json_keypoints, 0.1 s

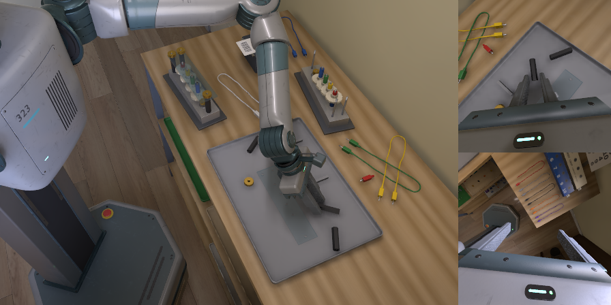R 332 -503 1227, 0 0 -100, 0 -100 0, 128. L 708 136 800, 50 -3 -87, -6 -100 0, 29. Base. Camera 643 -458 1789, -17 57 -80, 97 26 -2
{"right": {"points": [332.5, -503.0, 1347.4, 332.2, -428.6, 1227.6, 332.2, -576.6, 1227.1]}, "left": {"points": [648.3, 139.3, 904.2, 707.0, 111.6, 800.4, 709.7, 160.3, 800.4]}, "base": [0.0, 0.0, 0.000]}

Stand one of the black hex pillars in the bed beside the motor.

{"right": {"points": [332.3, -502.5, 1347.4, 332.1, -428.3, 1227.6, 332.2, -576.3, 1227.3]}, "left": {"points": [649.0, 139.5, 903.5, 708.4, 126.1, 799.7, 709.6, 146.1, 799.7]}, "base": [-0.1, 0.0, 0.000]}
